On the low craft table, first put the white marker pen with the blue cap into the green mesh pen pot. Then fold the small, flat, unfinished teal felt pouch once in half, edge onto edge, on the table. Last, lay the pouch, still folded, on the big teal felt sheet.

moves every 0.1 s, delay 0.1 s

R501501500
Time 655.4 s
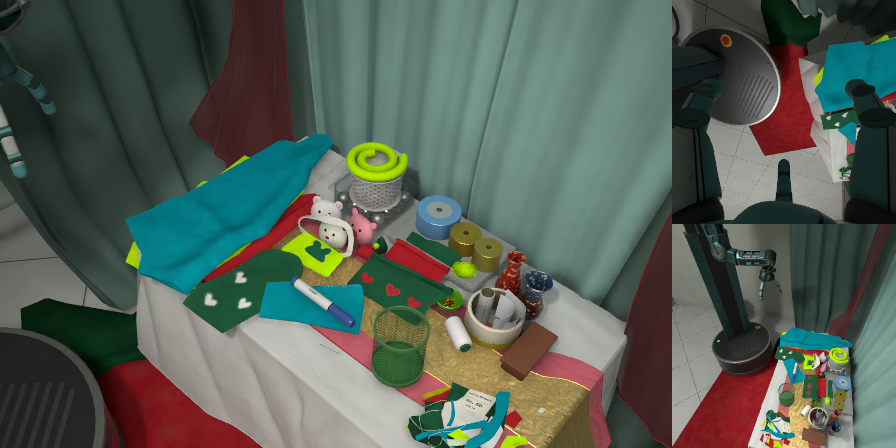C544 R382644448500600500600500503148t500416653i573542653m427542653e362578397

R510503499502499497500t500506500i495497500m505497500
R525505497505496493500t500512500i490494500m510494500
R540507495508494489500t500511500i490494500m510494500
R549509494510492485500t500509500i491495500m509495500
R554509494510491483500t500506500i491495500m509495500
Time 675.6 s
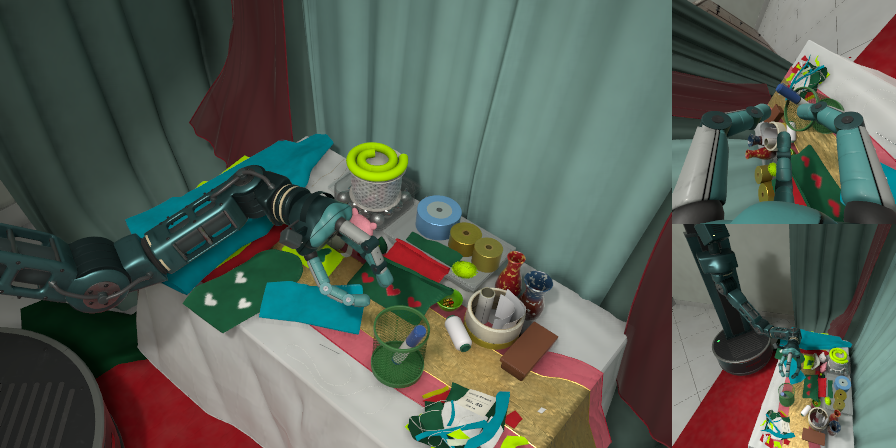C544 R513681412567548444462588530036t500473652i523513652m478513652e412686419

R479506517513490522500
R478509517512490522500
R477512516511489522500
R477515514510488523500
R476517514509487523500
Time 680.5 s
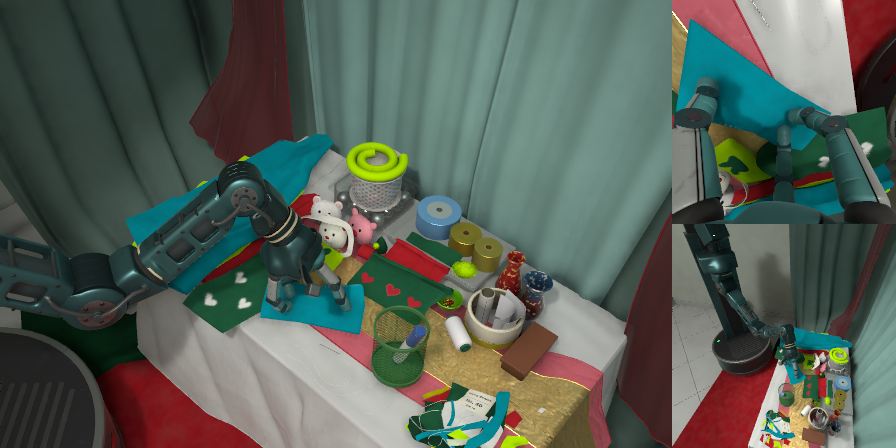C544 R483716433498600500401498514061t500412652i512507652m488507653e413688413

hold
Rt500507501
hold
Rt500509501
Rt500513502
Rt500515502
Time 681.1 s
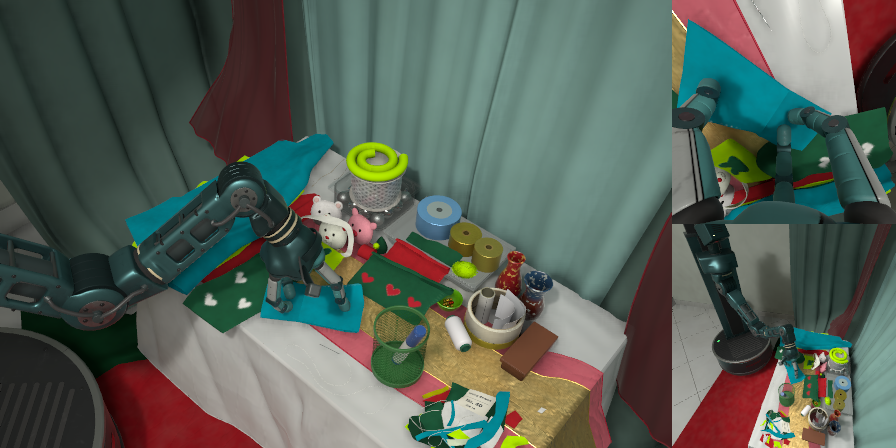C544 R483716433498600500401498514059t500415651i512507652m488507652e413688413

Rt500516501
Rt500516501
Rt500514500
hold
hold
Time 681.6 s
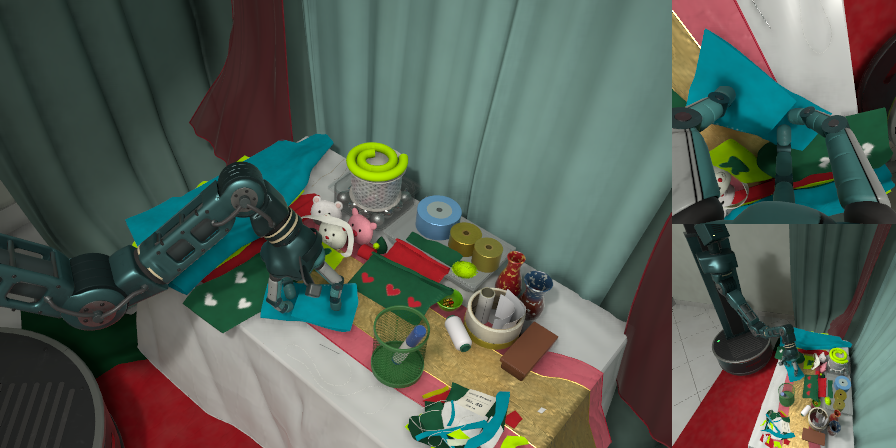C544 R483716433498600500401498514048t500432652i512507652m488507652e413688413

hold
hold
hold
Rt500517501
Rt500525501
Rt500525501
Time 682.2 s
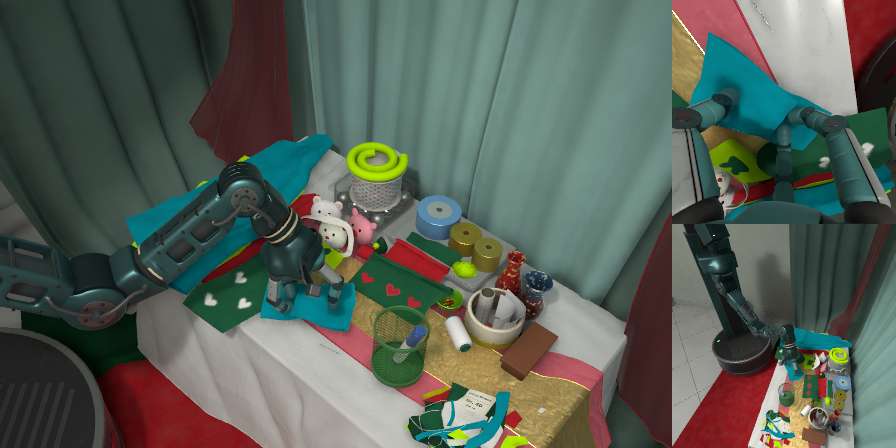C544 R483716433498600500401498514045t500437652i512507652m488507652e413688413

Rt500521500
hold
hold
hold
hold
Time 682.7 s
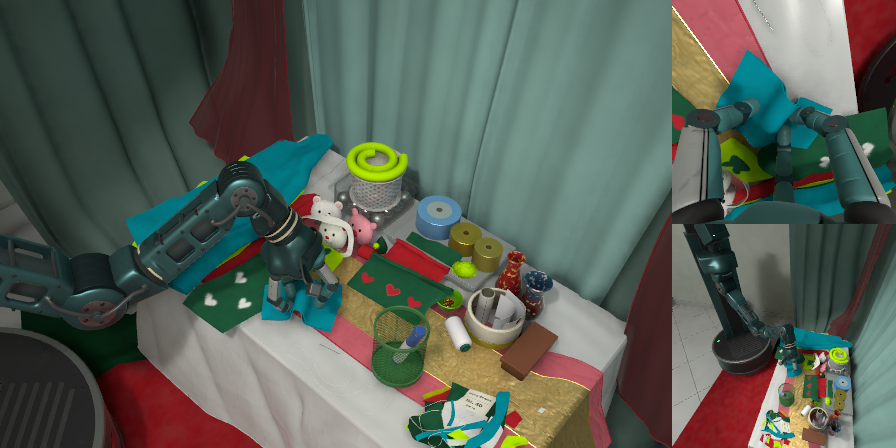C544 R483716433499600500401499514030t500459653i512507652m488507653e413688413

hold
Rt500515501i497498500m504498500
Rt500510504
Rt500511503
Rt500515500
Rt500519498
Rt500521497
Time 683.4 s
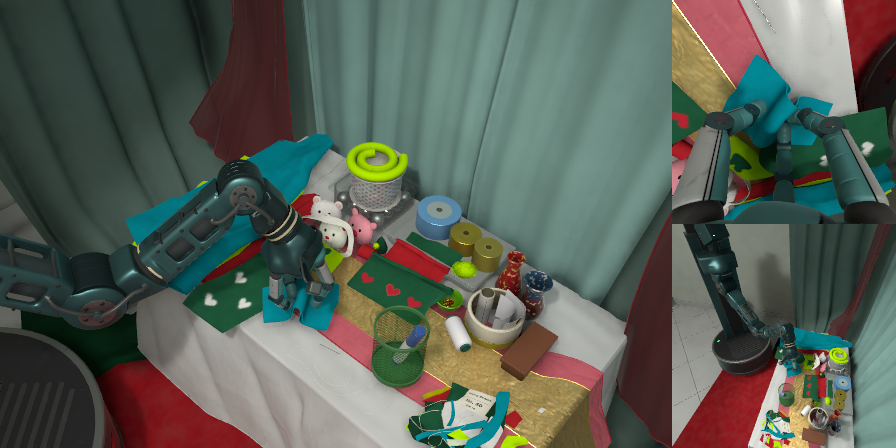C544 R484715433500600500401499514019t500469657i510506652m491505653e413688413

Rt500519496
hold
hold
hold
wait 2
R497507500
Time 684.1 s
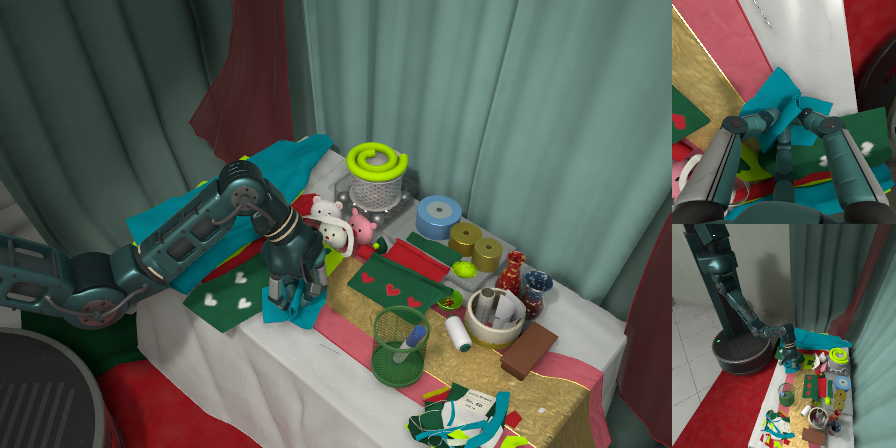C544 R483715433498600501401498514008t500486655i510506653m491505653e413688413

R497505500
R498502500
R499498500
R500488500
R502477500500500498500
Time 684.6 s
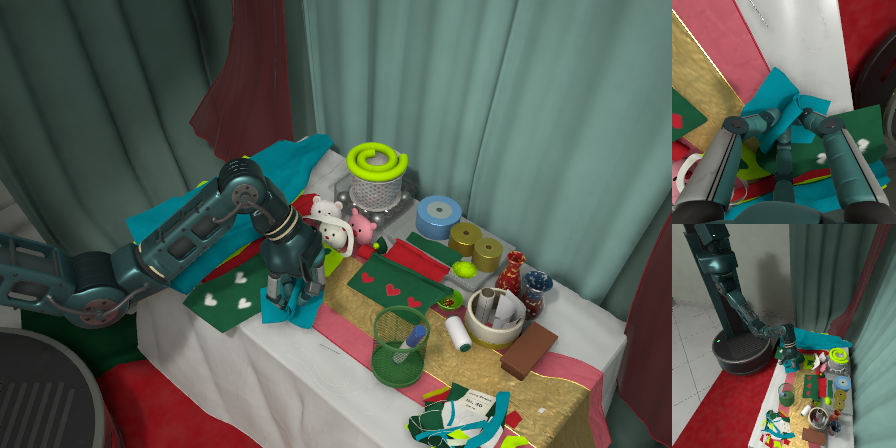C544 R482714433496600500401496514007t500487655i510506653m491505653e413687413

R506474499497503491500
R510479498494506485500
R513490498493508480500
R514499497493509477500
R515503497492509477500
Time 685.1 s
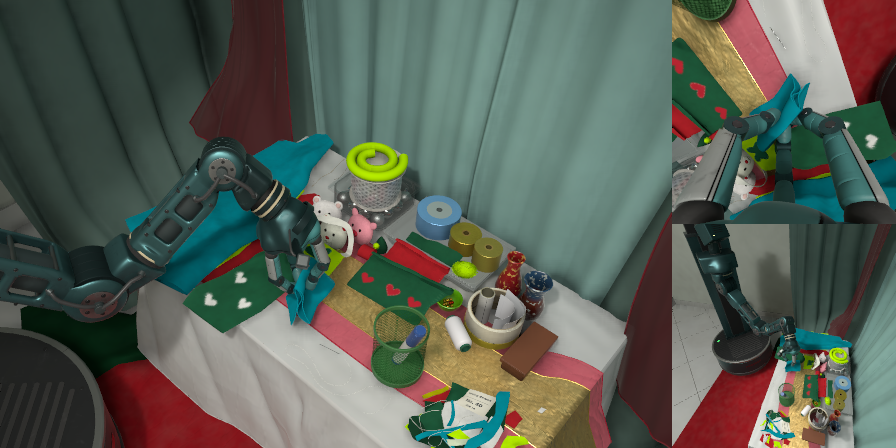C544 R487704432520598492405521522007t500487654i510506653m491505653e412687416

R515504497492509477500
R515505497492509477500
R515506497492509476500
R515506497491509476500
R515506497491508477500
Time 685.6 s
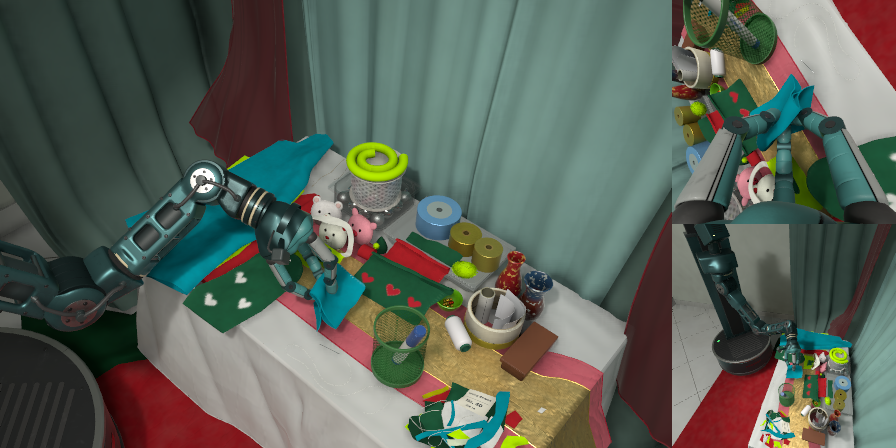C544 R496704430555579472427561530007t500487654i510506653m491505653e401695418

R514505497493508479500
R512505498494507482500
R508503499496504489500
hold
R501501500500500499500
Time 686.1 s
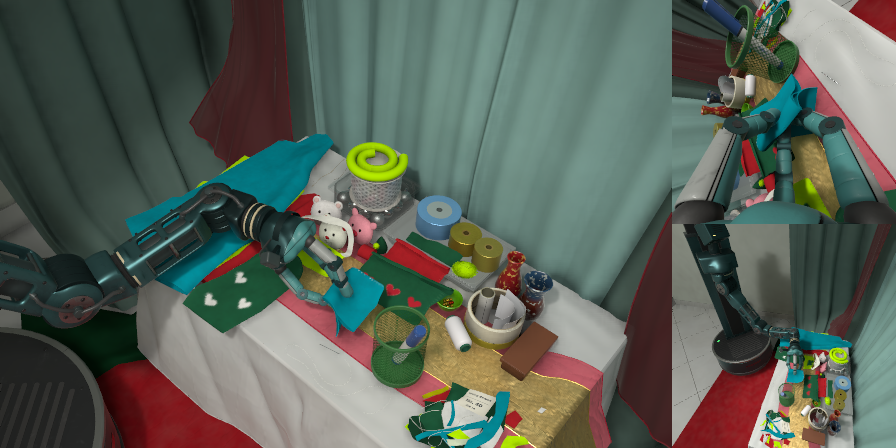C544 R502705428571556458451583528007t500487654i510506653m491505653e399696420

hold
hold
R496508502
R492515505
R490518507
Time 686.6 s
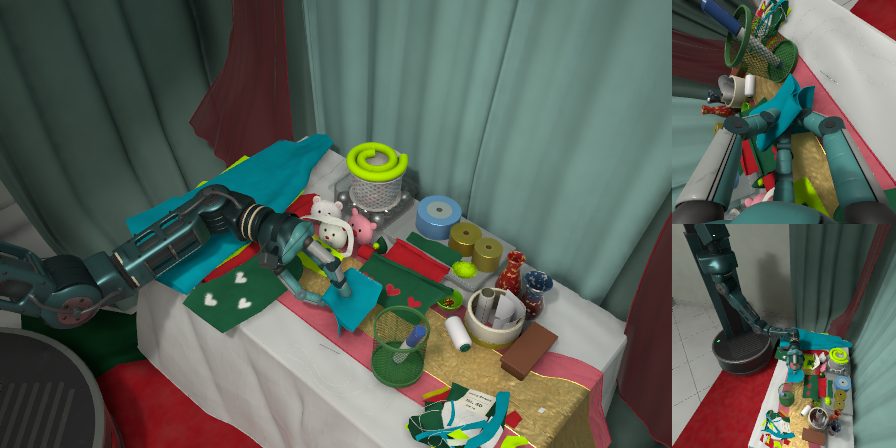C544 R501707429571556458452583528007t500487654i510506653m491505653e399696420

R490517506501500502500
R489516506503500505500
R490513506505500508500
R494509504507500513500
R498505502510500518500
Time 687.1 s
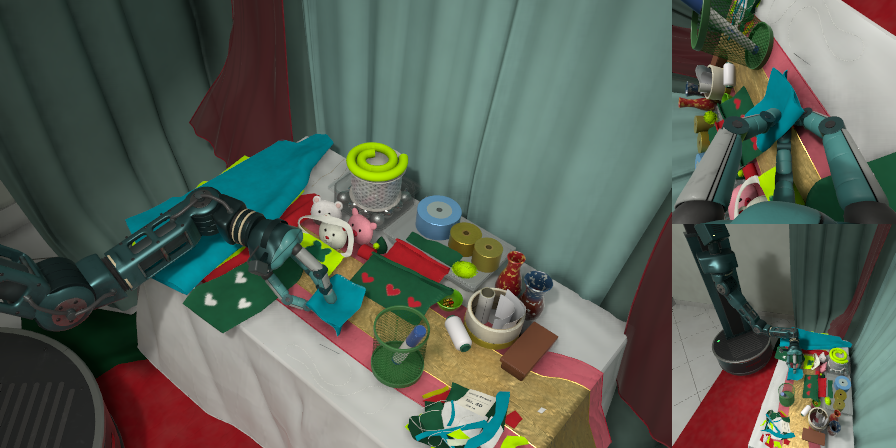C544 R495714432566564461445577532007t500487654i510506653m491505653e395698420

R501502500512500521500
R501502500512500522500
R502502500512500522500
R502502500513500522500
R503502499513500522500
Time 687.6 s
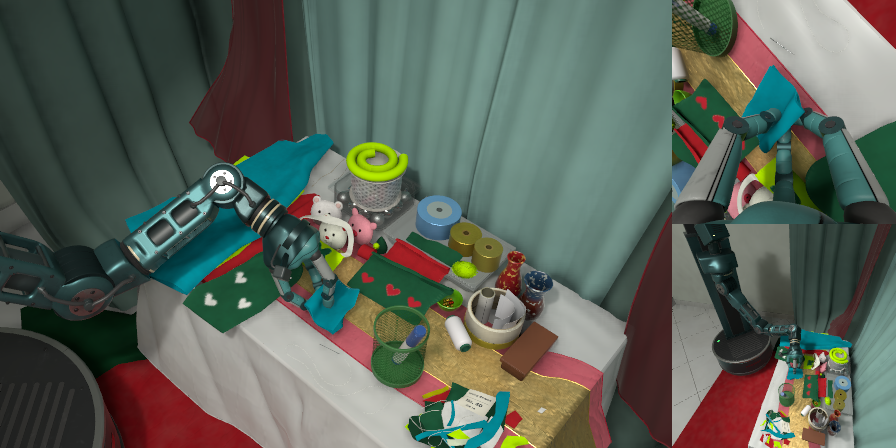C544 R494716433537590478422544546007t500487654i510506653m491505653e404692421

R504502499513500522500
R504502499512500522500
R504503499512500521500
R504504499512500520500
R503505499510500517500
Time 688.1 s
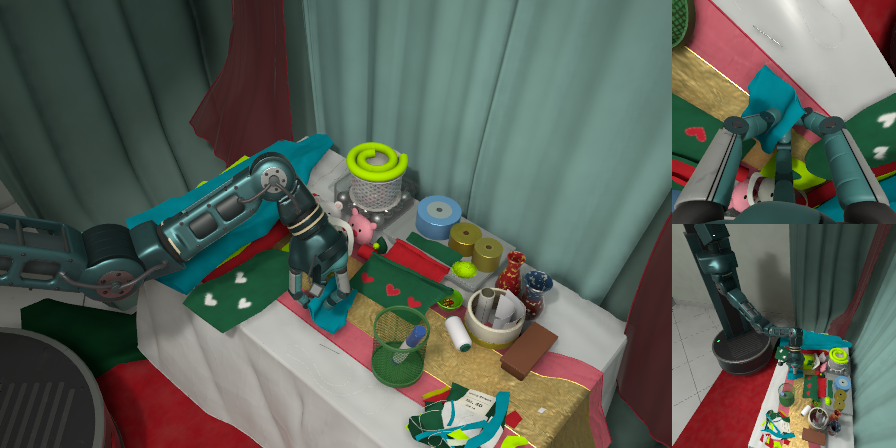C544 R495715432501600499414501551008t500487654i511506653m490506653e420678418

R501506500506500511500
hold
hold
hold
Rt500493498i508505499m492505499
Rt500490497
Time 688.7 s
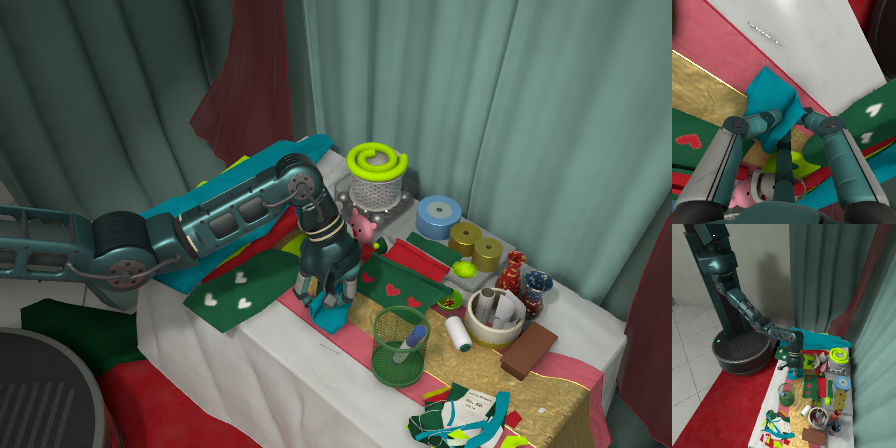C544 R495715432488599507415486551008t500488654i511506653m490506653e427670415

Rt500489498i515509504m487508503
R501504500500500500500t500485501i518510505m482510505
Ri518511504m482511504
Ri518511502m481511503
Ri517510501m483510501
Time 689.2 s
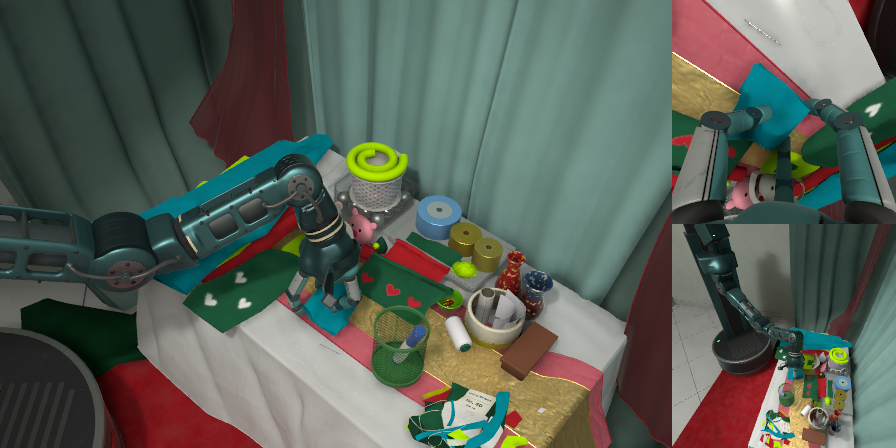C544 R494715433488599507415486550051t500475651i534519657m468518657e427670415

Ri516509499m484509500
Rt500495502i514508498m486508498
Ri513507497m487507497
Ri513507496m488507496
Ri511506496m488507496
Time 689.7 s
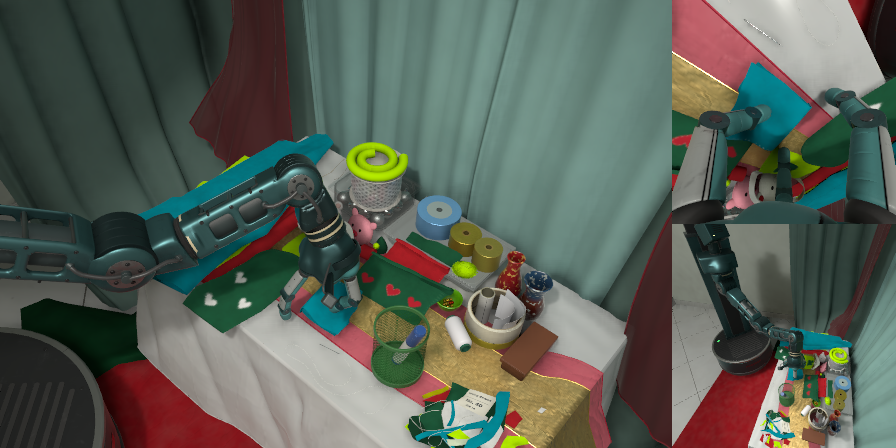C544 R494715433488599507415486550086t500474651i556532656m446531656e427670415

Rm491505497
hold
R502505500500500500500
R503502500502501503500
R504500500504502507500
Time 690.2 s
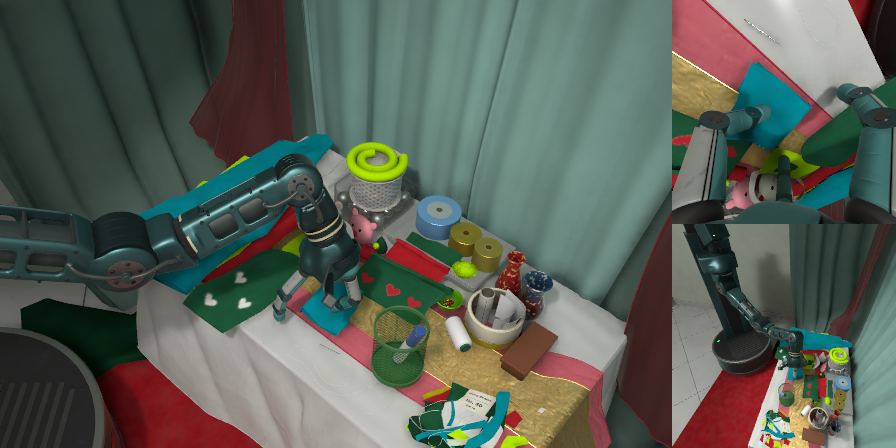C544 R494715433487599508415485550100t500474651i565537652m436537653e427670415

R505500500506503510500
R505500500507503511500
R504501500506502510500
R505502500505501507500
R504502500504501506500
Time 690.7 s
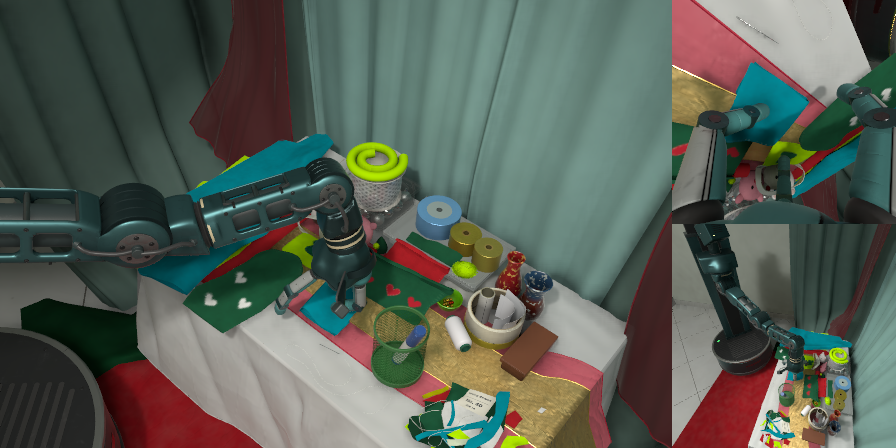C544 R495713433471594519421466551102t500471652i565537652m436537653e435655413

Re509467499
R502503501
R503504501500500501500
hold
hold
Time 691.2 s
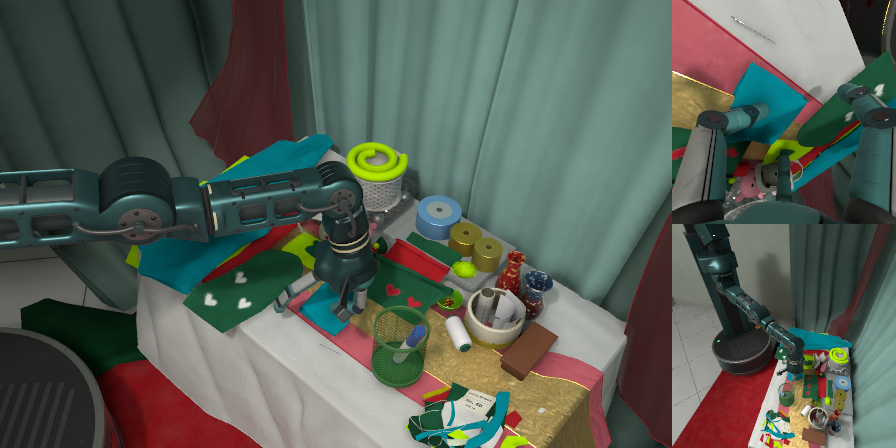C544 R495713432468592522423461551103t500470652i565537652m436537653e438643412

Ri495497500m505497500
Ri482489502m518490502
Ri481489502m519489502
Ri481489501m519489501
Ri483490500m517490500
Ri485491499m516491499
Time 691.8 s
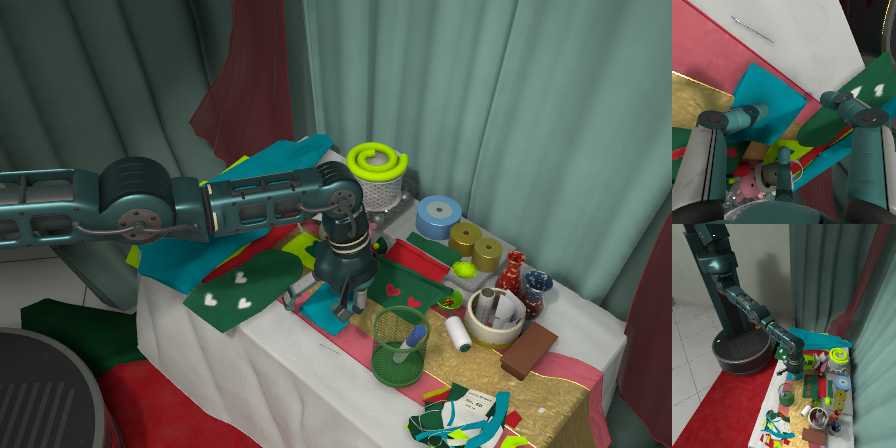C544 R495713432468592522423461551074t500470652i546527654m454527654e438643412

Ri486492499m514492499
Ri487492499m513492499
Ri488493499m512493499
hold
hold
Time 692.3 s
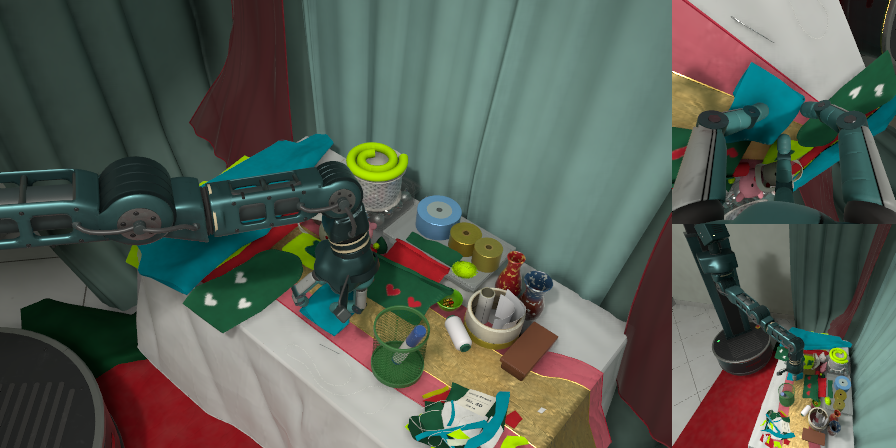C544 R495713432468592522423461551042t500470652i525515653m475514653e438643412

hold
R505505502498500498500e493522502
R503505502496501495500
R501505502496501494500
R499505502495501493500
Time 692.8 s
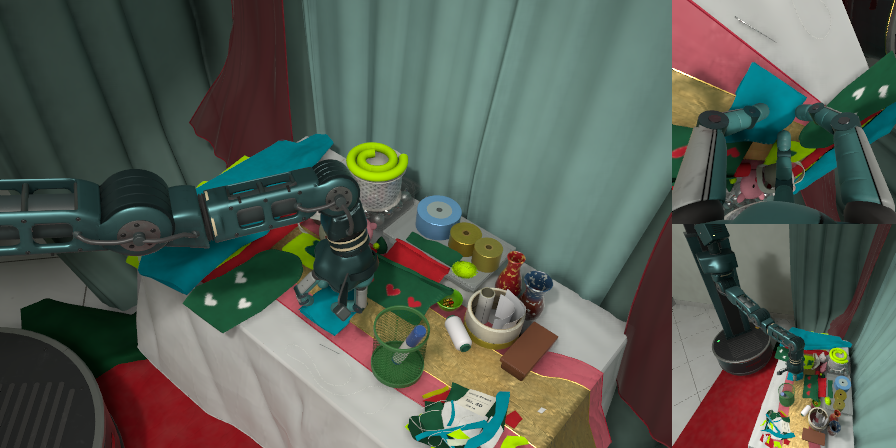C544 R495713433471594519422465552035t500471652i521512653m479512653e436651413

R499506502493501489500
R498507503491501486500
R497508503490501485500
R498509503489500486500
R499509502490500487500
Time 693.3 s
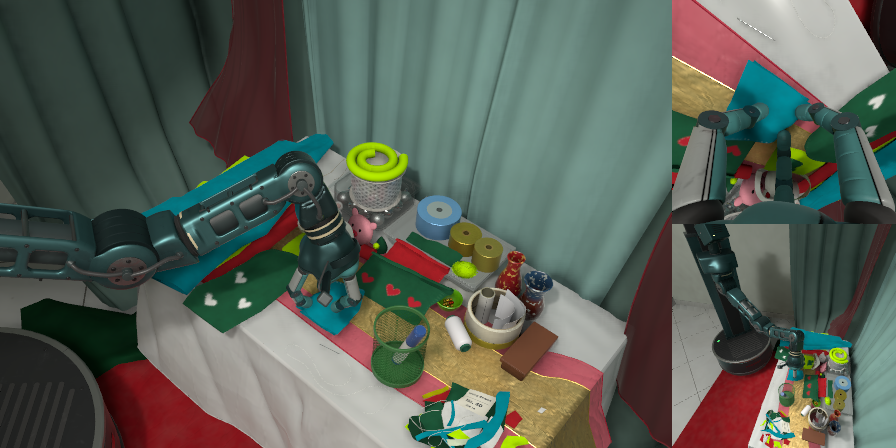C544 R494715433492599507418489556035t500470652i521512653m479512653e426671417

R499508501492500489500
R500507501496500493500
R501507500498500498500
R501507500
hold
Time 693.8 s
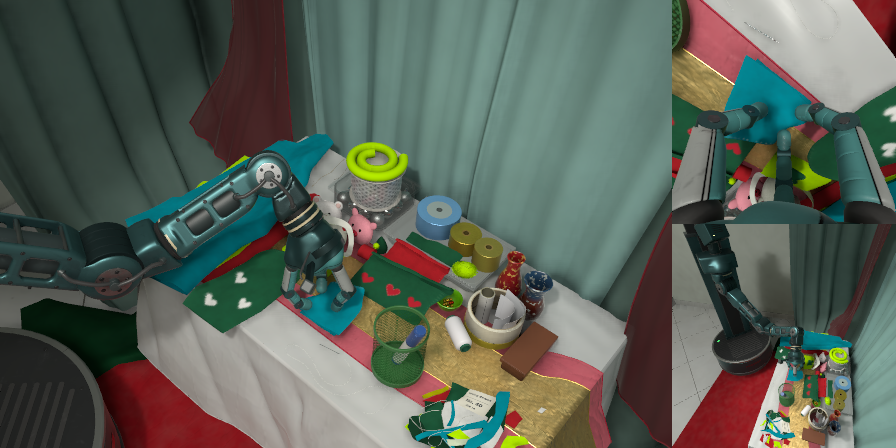C544 R494716434507600495418509556035t500469653i521512652m481511652e419679419

R501503500
R501492500498500498500
R501480500497500496500
R500473501497500495500
R500475501497500495500
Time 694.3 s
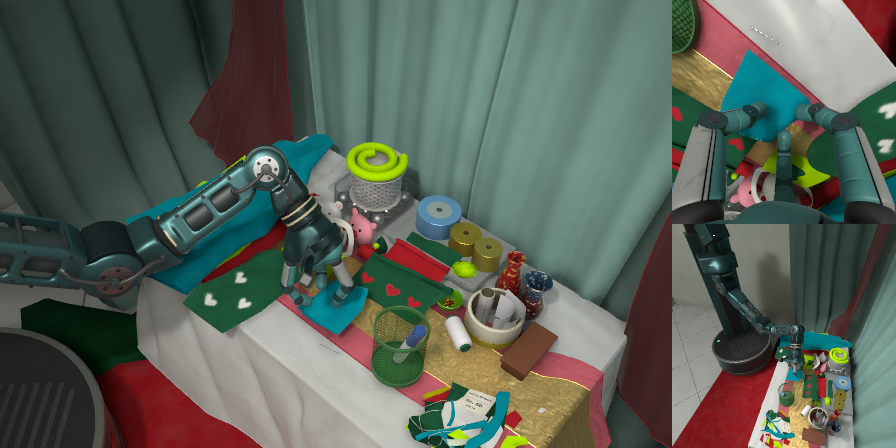C544 R494712434510599493418512556035t500469653i521512652m480512653e419678420

R501487501
R501497500
hold
hold
hold
R502507500501504502500
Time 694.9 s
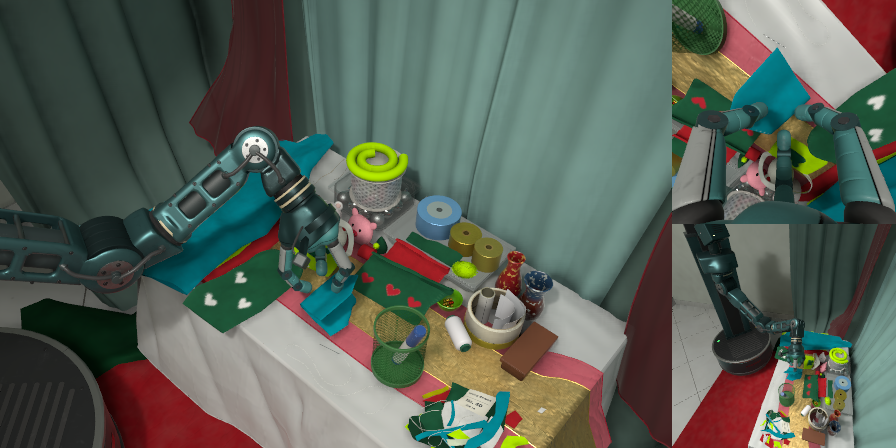C544 R494704434514599490419517556035t500469653i521512652m480512653e418678422

R502513500503509504500
R503517500504512505500
R503517501504511505500
R502517501503508504500
R501517500502504502500
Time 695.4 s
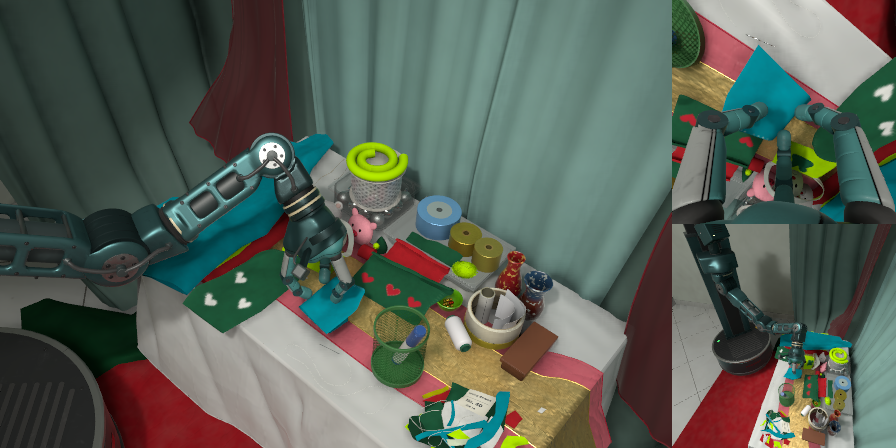C544 R494710434507600494427509568035t500469653i521512652m480512653e422674422

R501517500
R501515500500501500500
R501510500
hold
hold
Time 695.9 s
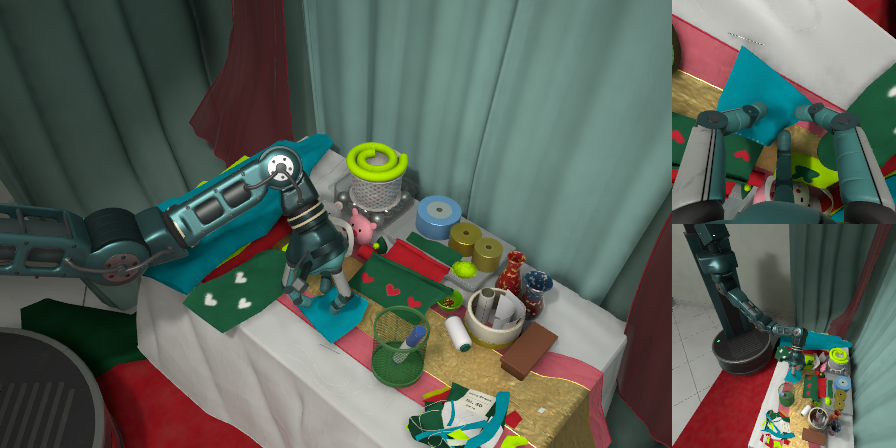C544 R494716434505600495430507571035t500469653i520512652m480512653e422673421

hold
R501497501498500498500
R500488501496500496500
R500480502494499494500
R500476502494499494500
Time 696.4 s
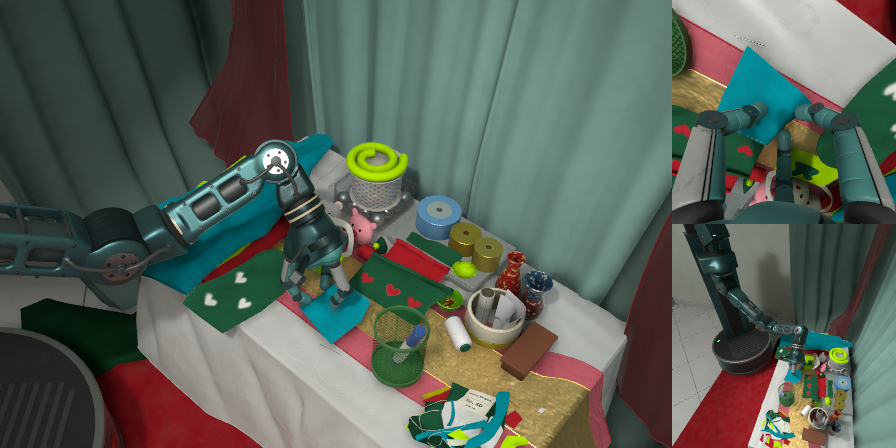C544 R494712434509599491430512570036t500469653i521512652m480512653e421674422

R500477501494500494500
R500481501495500495500
R500490501497500497500
hold
hold
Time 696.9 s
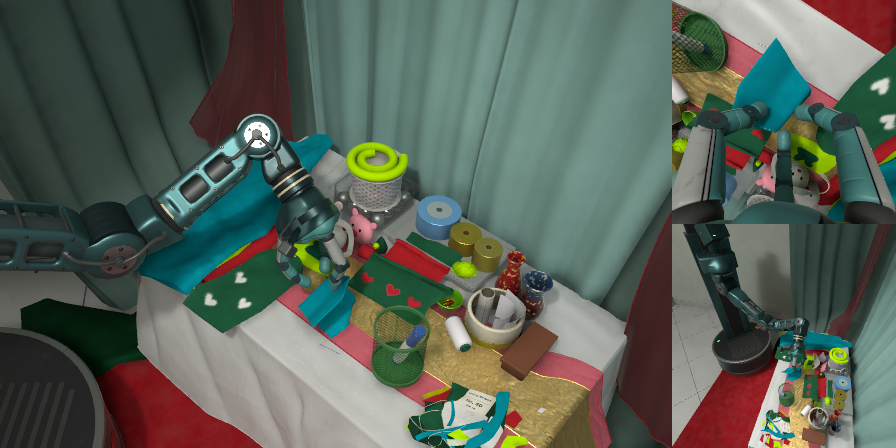C544 R494702434517597483431524569036t500469653i521512652m480512653e419674426

hold
R500500500500501497500
R498499499499503493500
R497502497499504488500
R497505495498504486500
R497506494498505485500
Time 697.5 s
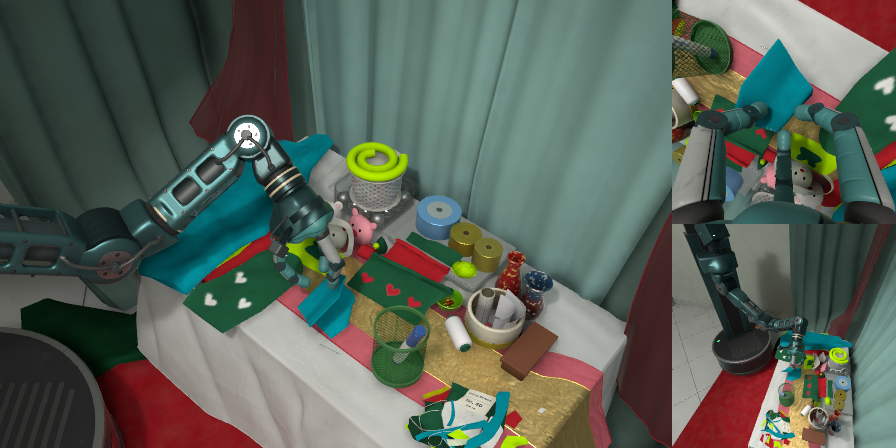C544 R493702434526595482436531571036t500469653i521512652m480512653e416678425

R498505495499505484500
R498505495499505485500
R499504495499504487500
R500503498499502493500
hold
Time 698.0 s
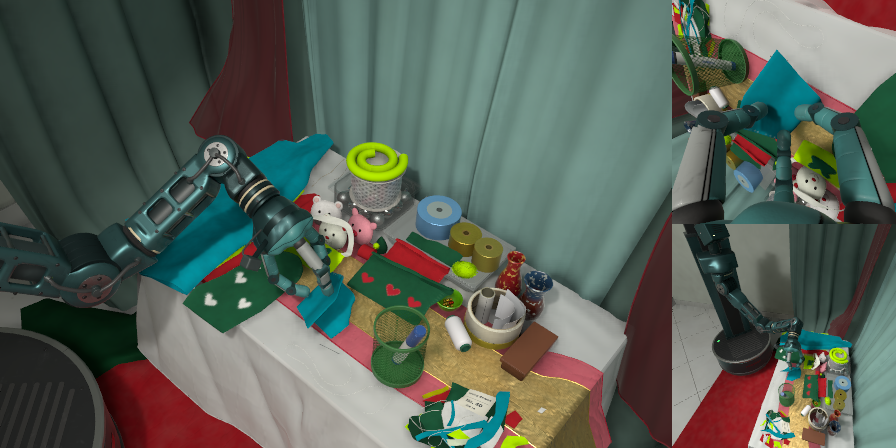C544 R493703430549584476453548574036t500469653i521512652m480512653e406689423

R501502500
R500502500500500500500
hold
R501503500
R503507500499500501500
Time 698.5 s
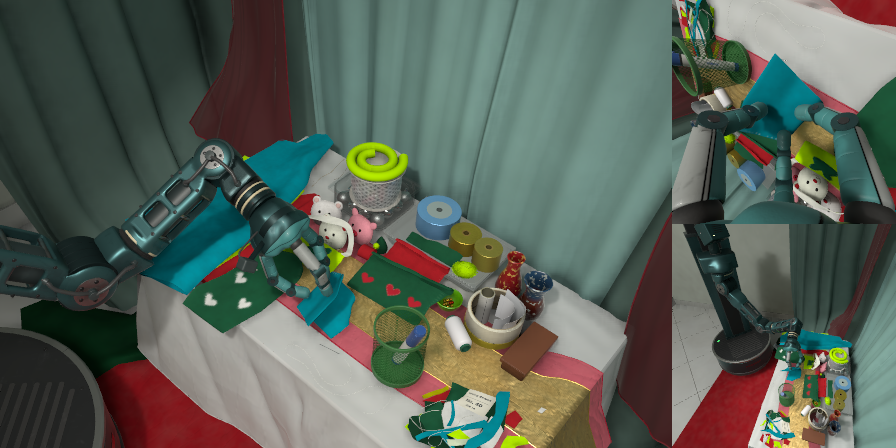C544 R492703430550583476455549574036t500469653i521512652m480512653e406690423

R504512500498499503500
R504513501497498506500
R504513502496497509500
R504513503495497510500
R503514504494496511500
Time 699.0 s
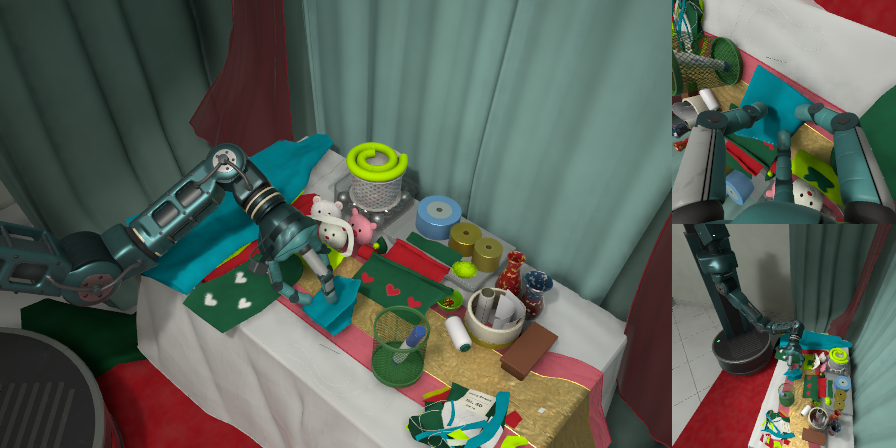C544 R494708431543586473448548570036t500469653i521512652m480512653e407688424

R503513504494496510500
R503511503495497509500
R502507502
R501504501
R500503500
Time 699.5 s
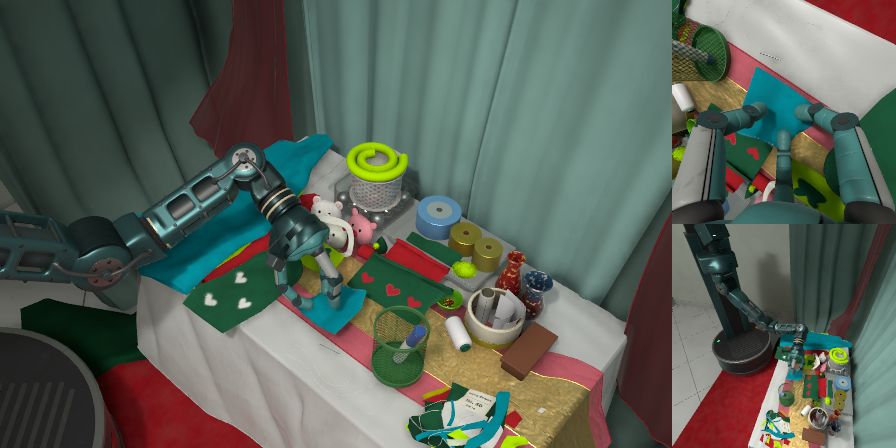C544 R494713432532589467438546564035t500469653i520512652m481511652e412682426

hold
R500502500500500501500
R497503501
R494504501501500501500
R490504501
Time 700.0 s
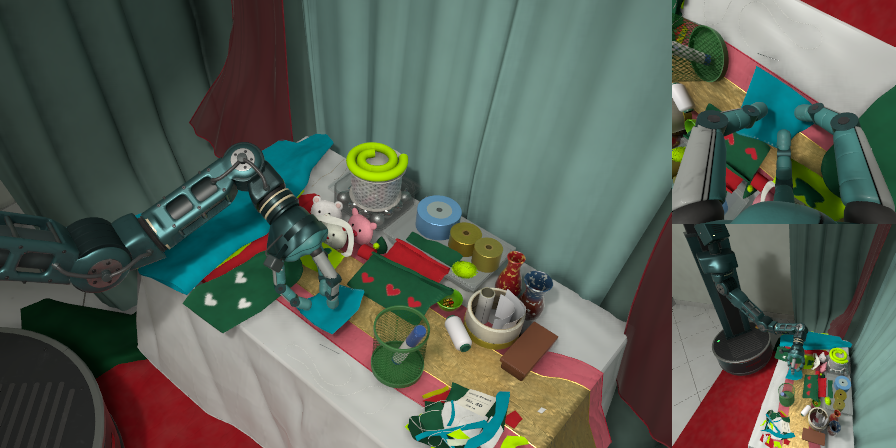C544 R493713432531589468438545564035t500469653i520512652m481511652e411683426

R488503502
R486503502500500501500
R486502502
R486503502
R487502502
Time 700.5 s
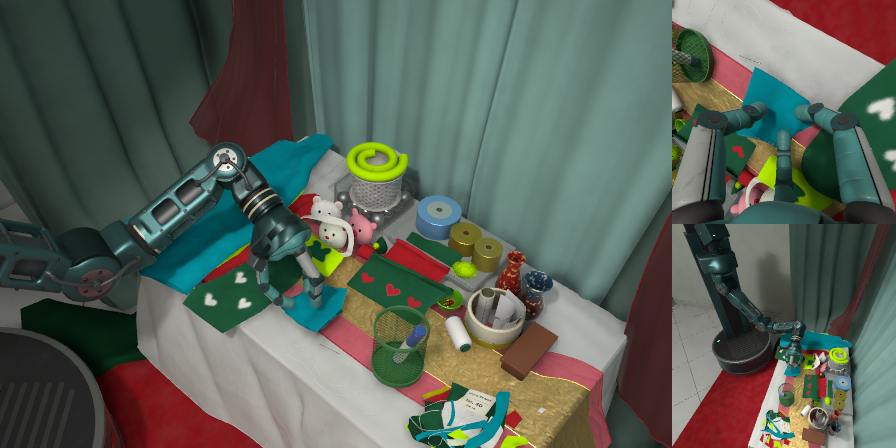C544 R486714433531590469437544564035t500469653i520512652m481511652e407687426

R492502501
hold
hold
hold
R502504500504499504500
R503506499507498508500
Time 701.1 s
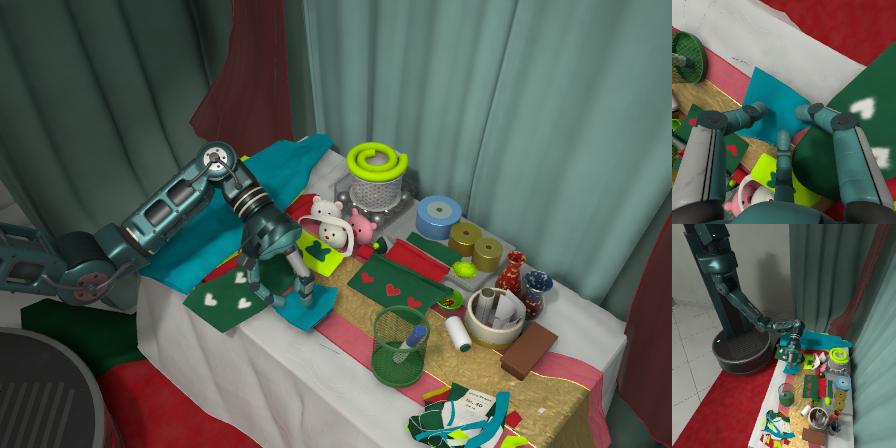C544 R483714434530590469437543564035t500469653i520512652m481511652e404689426

R503506498510499510500
R503506498511499511500
R503506498512499512500
R503507498512500513500
R502507499511500512500
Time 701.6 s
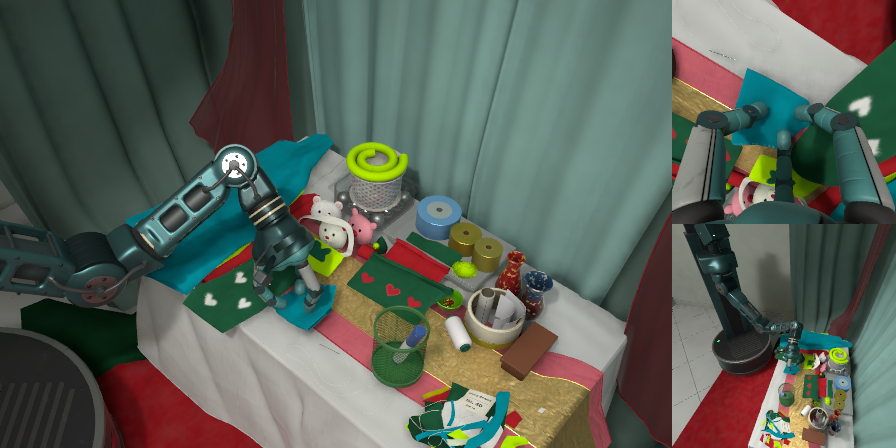C544 R484715433513598488430517569034t500469653i520511652m481511652e410686422

R502507499509500510500
R501507500505500506500
hold
hold
R500497500498500498500
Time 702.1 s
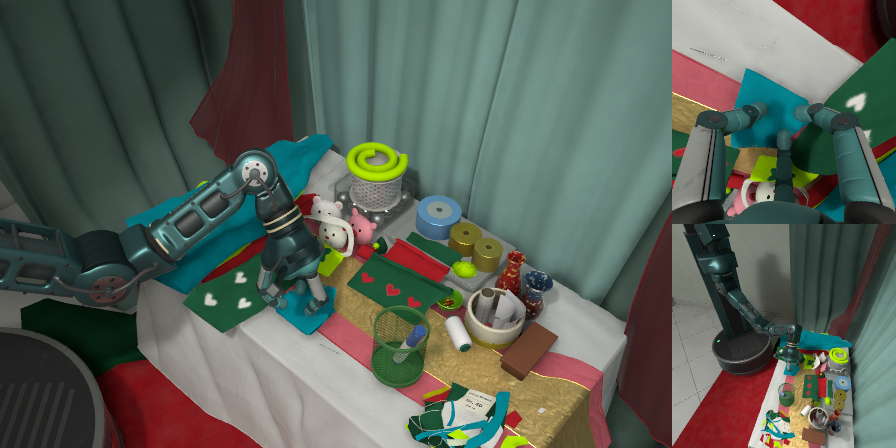C544 R484716433502600499429502570034t500469653i520511652m481511652e416682419

R500488500495500496500
R501479500493500494500
R502474500493500493500
R502475499494500493500
R502480499494500494500
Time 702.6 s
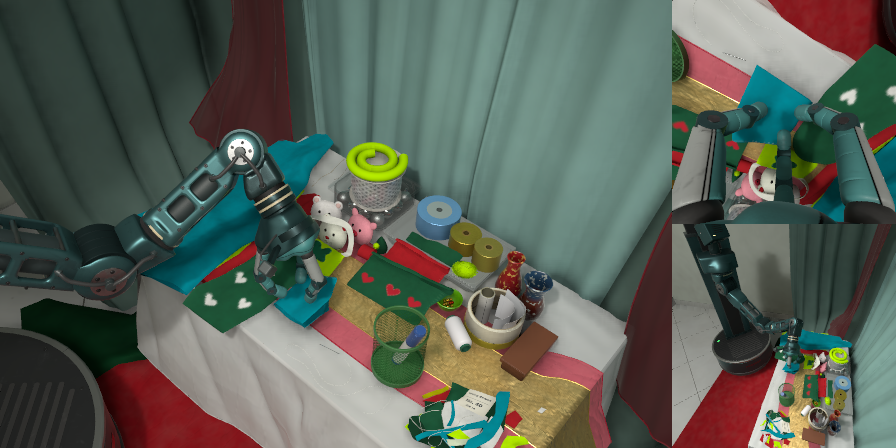C544 R484706433511599490430515569035t500469653i520512652m480511653e415682422

R501489500
hold
R501501500
hold
R501502500500500499500
R499504501498500495500
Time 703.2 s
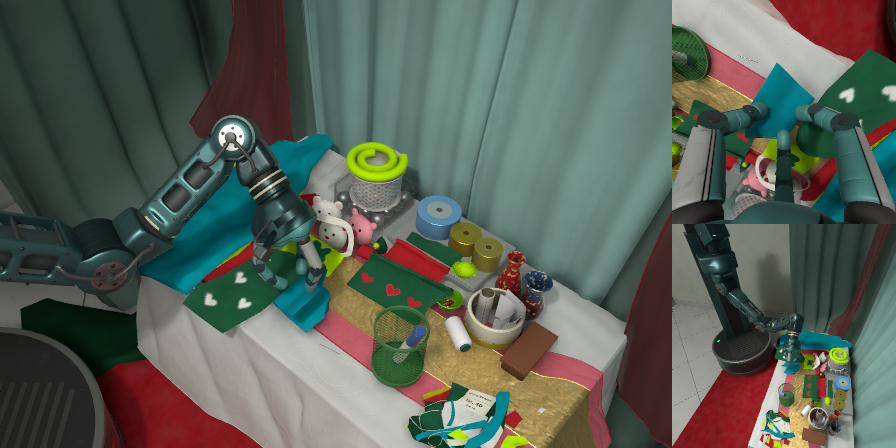C544 R485701432515598485430521569035t500469653i520512652m480511653e415681424

R497507503496501491500
R497508503495502488500
R496508504495502487500
R496509504495501486500
R496509504495501485500
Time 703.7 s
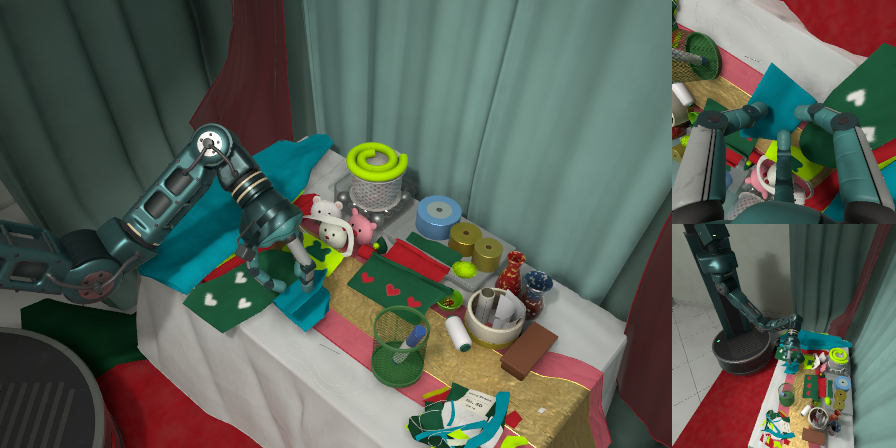C544 R483704433532592478437538568035t500469653i520512652m480511653e408687425

R497509503495501487500
R497507502495501489500
R498505502497501494500
R500503501
hold
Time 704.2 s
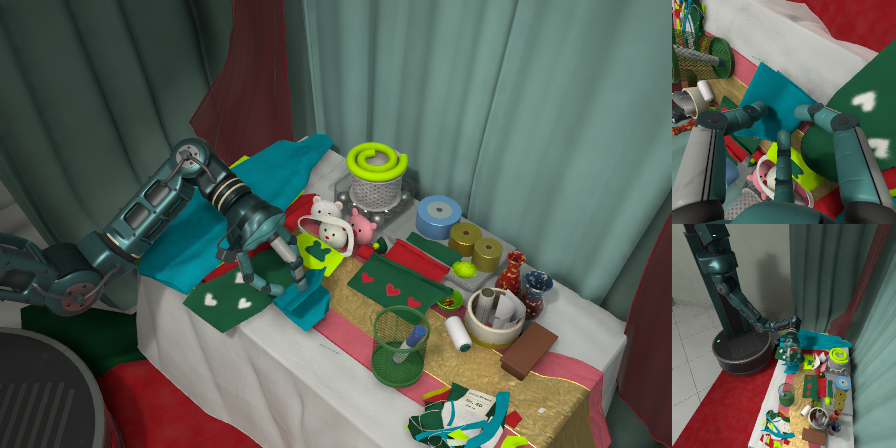C544 R482706435548583471447554565035t500469653i520512652m480511653e399694424

R501502500500500500500
hold
R501503500500500501500
R502506500501500506500
R503510500502499511500
R504513501503499515500
R505514500503499517500
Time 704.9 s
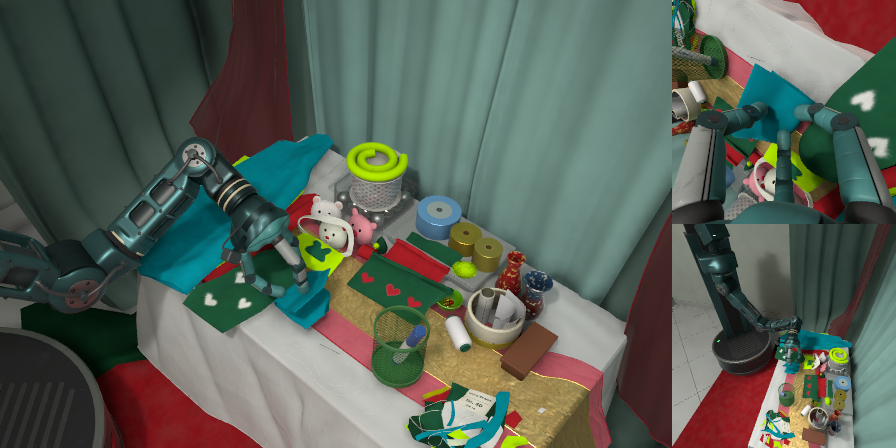C544 R483708435542586472443549566035t500469653i520512652m480511653e401692425

R505513500505499517500
R504512499508499516500
R503511498511499514500
R503510498512499513500
R503510498512500512500
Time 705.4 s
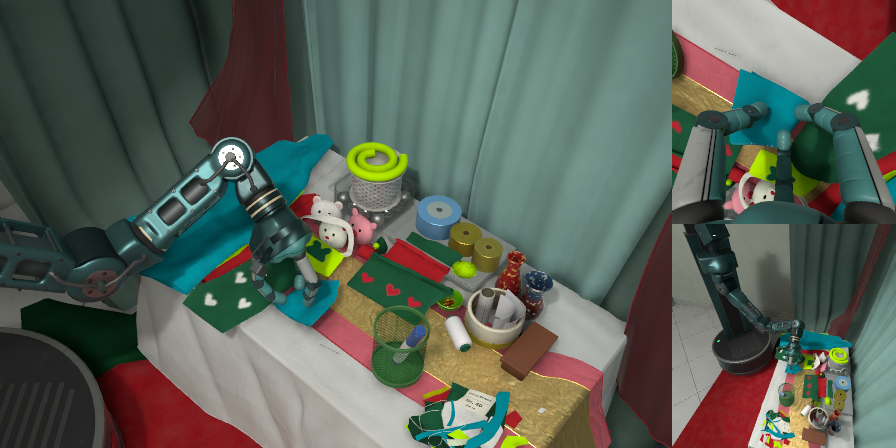C544 R484714435516597484431522569035t500469653i520512652m481511652e411685424

R503509498510500510500
R502508499506500506500
hold
R500507500
hold
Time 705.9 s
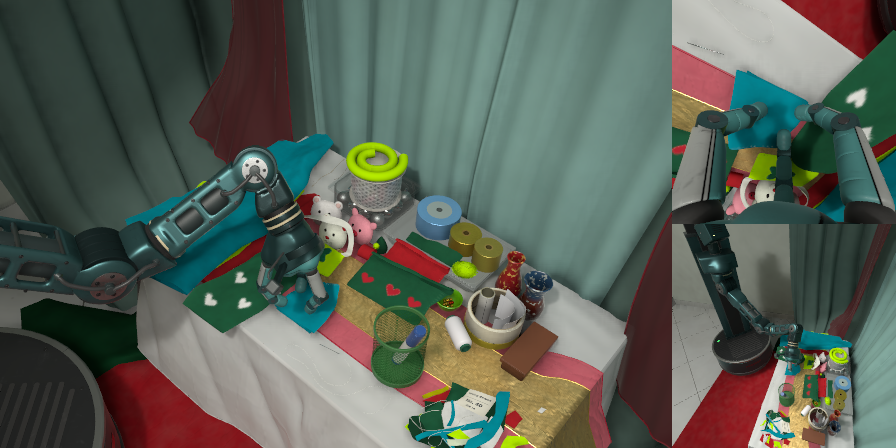C544 R484716434502600498429503571034t500469653i520512652m482511652e416682420

hold
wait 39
R500497500497500498500
R501487500495500496500
R501479500494500494500
R501475499494500494500
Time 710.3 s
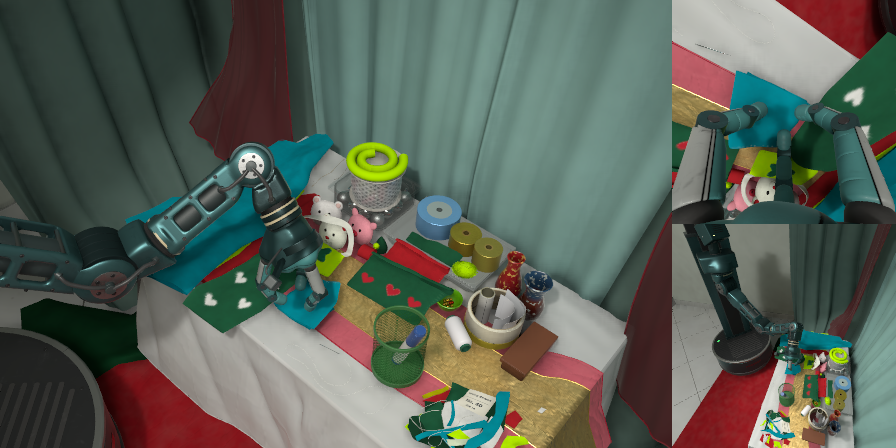C544 R484713434505600495429507570035t500469653i521512652m481511652e415682421

R501476500494500494500
R502480500494500494500
R502488500
hold
hold
